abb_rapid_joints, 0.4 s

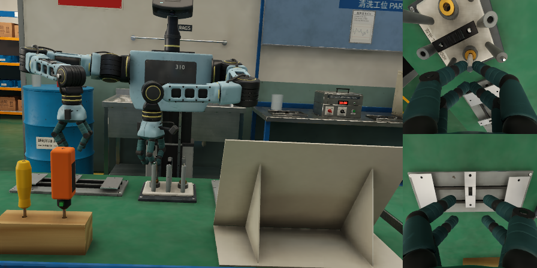R joints 108 76 -113 124 91 -83 -42, 388 -294 126, 0 0 -100, 0 100 0, 39, tips 18 -28 131, 19 27 131, -19 27 131, -19 -27 131. L joints 81 10 -89 91 -99 89 55, 420 -42 91, 0 0 -100, 90 -43 0, 5, tips 18 11 131, 19 -11 131, -19 -6 130, -19 6 130. Torso joints 738. Base. Camera 1563 62 415, -98 4 -19, 4 100 5
T_ROB_R: MoveAbsJ [108.5,76.0,-113.5,124.4,90.5,-82.8,-42.3], vmax, fine, tool0;
T_ROB_R: g_MoveTo 38.7;
T_ROB_R: Set_thumb [18.5,-27.6,130.7];
T_ROB_R: Set_index [18.6,27.3,130.8];
T_ROB_R: Set_middle [-18.6,27.1,130.7];
T_ROB_R: Set_ring [-18.6,-27.0,130.6];
T_ROB_L: MoveAbsJ [80.7,9.9,-89.4,90.8,-99.3,89.1,55.5], vmax, fine, tool0;
T_ROB_L: g_MoveTo 5.1;
T_ROB_L: Set_thumb [18.5,10.5,131.0];
T_ROB_L: Set_index [18.6,-10.8,131.2];
T_ROB_L: Set_middle [-18.6,-6.2,130.0];
T_ROB_L: Set_ring [-18.6,5.7,130.0];
Set_torso [737.8];
Set_base [0.0,0.0,0.0];

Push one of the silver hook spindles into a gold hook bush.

T_ROB_R: g_MoveTo 39.2;
T_ROB_R: Set_thumb [18.5,-28.0,130.6];
T_ROB_R: Set_index [18.6,28.0,130.6];
T_ROB_R: Set_middle [-18.6,27.8,130.6];
T_ROB_L: MoveAbsJ [80.4,9.7,-89.7,90.4,-99.6,88.7,55.3], vmax, fine, tool0;
T_ROB_L: g_MoveTo 0.0;
T_ROB_L: Set_thumb [18.5,3.8,128.2];
T_ROB_L: Set_index [18.6,0.2,126.3];
T_ROB_L: Set_middle [-18.6,0.7,126.5];
T_ROB_L: Set_ring [-18.6,-1.2,126.5];
Set_base [-0.1,-0.1,0.0];
